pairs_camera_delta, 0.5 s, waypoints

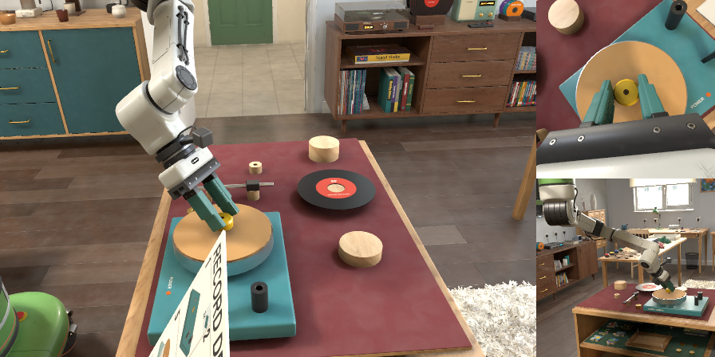R -79 66 788, 57 81 14, -45 45 -77, 36. Base. Camera 562, -3 -87 -50

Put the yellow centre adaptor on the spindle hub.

position x=+0 y=+9 z=+5 grip=-10 | base forward=+0 left=+0 turn_left=+0.0
